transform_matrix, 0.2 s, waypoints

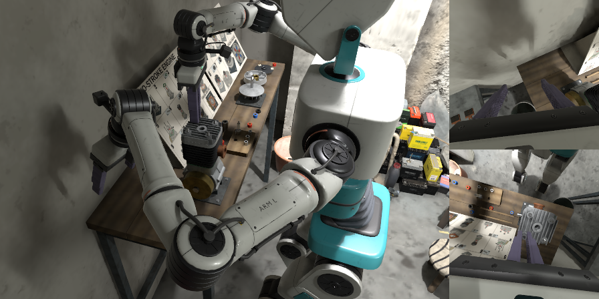R 426 50 251, 1 0 -100, -22 97 0, 12. L 508 318 230, 42 -7 -91, -18 -98 0, 93. Base. Camera 34 773 824, 29 -70 -65, -92 -39 0
right matrix: -0.975 -0.223 0.005 0.426 -0.223 0.975 0.001 0.050 -0.005 -0.001 -1.000 0.251; gripper: 0.012
left matrix: 0.893 -0.176 0.415 0.508 -0.159 -0.984 -0.074 0.318 0.422 -0.001 -0.907 0.230; gripper: 0.093
base: 0.000 0.000 0.000

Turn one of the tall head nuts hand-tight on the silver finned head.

right matrix: -0.976 0.218 0.005 0.426 0.218 0.976 -0.002 0.050 -0.005 -0.001 -1.000 0.251; gripper: 0.000
left matrix: 0.893 -0.176 0.415 0.508 -0.159 -0.984 -0.074 0.318 0.422 0.000 -0.907 0.230
